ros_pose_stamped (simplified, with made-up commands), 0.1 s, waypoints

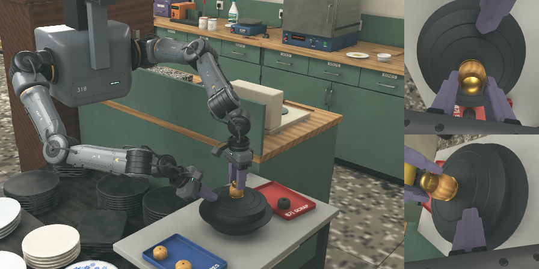R 635 98 125, 28 72 -63, 50 -67 -55, 0. L 664 178 166, 0 1 -100, -97 24 1, 39. Base. Camera 1699 -789 921, -72 57 -39, 62 79 1
right_pose: {position: {x: 0.6355, y: 0.0976, z: 0.1247}, orientation: {x: -0.884, y: -0.189, z: -0.234, w: 0.359}}
right_gripper: {position: 0.0000}
left_pose: {position: {x: 0.6639, y: 0.1783, z: 0.1655}, orientation: {x: -0.618, y: 0.786, z: 0.005, w: 0.001}}
left_gripper: {position: 0.0392}
base: {forward: 0.0000, left: 0.0000, turn_left: 0.000}

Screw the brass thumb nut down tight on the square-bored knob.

right_pose: {position: {x: 0.6346, y: 0.0972, z: 0.1168}, orientation: {x: -0.887, y: -0.184, z: -0.233, w: 0.353}}
right_gripper: {position: 0.0012}
left_pose: {position: {x: 0.6626, y: 0.1781, z: 0.1660}, orientation: {x: -0.839, y: 0.543, z: 0.004, w: 0.000}}
base: {forward: 0.0004, left: -0.0004, turn_left: 0.000}
